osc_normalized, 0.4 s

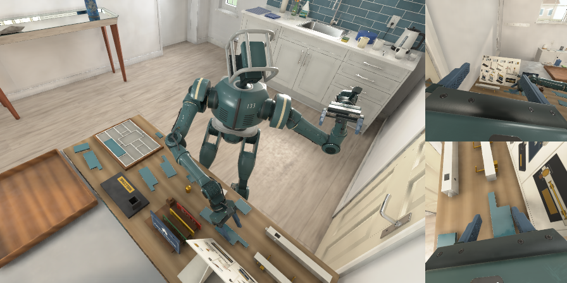R 622 97 39, 34 60 -73, 87 -49 0, 66. L 323 380 455, 95 -32 -7, -32 -93 -18, 110. Base. Camera 1035 14 936, -71 -9 -70, -22 97 9

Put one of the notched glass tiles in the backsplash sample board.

[0.017, -0.026, -0.025, 0.000, 0.000, 0.000, -0.21, 0.000, 0.000, 0.000, 0.000, 0.000, 0.000, -1.00, 0.000, 0.000, 0.000]
